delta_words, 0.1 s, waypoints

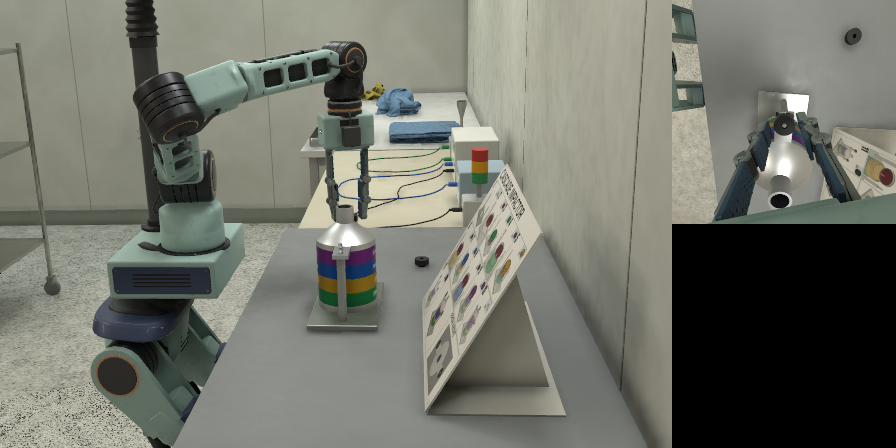R 9 412 1521, 1 100 -1, 97 -1 23, 40. Base. Camera 1442, -1 28 96, 100 4 0

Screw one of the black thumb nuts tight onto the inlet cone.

R away 1 cw 1 close 15 B500500500
